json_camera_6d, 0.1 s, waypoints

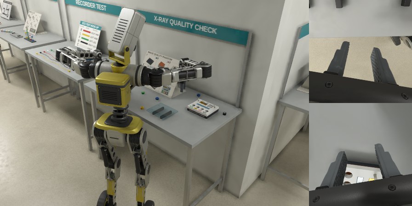R 211 -104 1937, -1 87 50, 37 -46 81, 48. L -439 -191 2101, 0 87 49, 51 42 -75, 38. Base. Camera 984, 0 -87 -49
{"right": {"position": [0.211, -0.104, 1.937], "rotation": [-0.928, -0.194, 0.319, 0.374, -0.461, 0.805], "gripper": 0.048}, "left": {"position": [-0.439, -0.191, 2.101], "rotation": [0.862, -0.248, 0.443, 0.508, 0.424, -0.750], "gripper": 0.038}, "base": [0.000, 0.000, 0.000]}

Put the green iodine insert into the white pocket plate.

{"right": {"position": [0.155, -0.119, 1.964], "rotation": [-0.964, -0.140, 0.226, 0.266, -0.480, 0.836], "gripper": 0.048}, "left": {"position": [-0.439, -0.190, 2.101], "rotation": [0.861, -0.257, 0.438, 0.508, 0.427, -0.748], "gripper": 0.038}, "base": [0.000, 0.000, 0.000]}
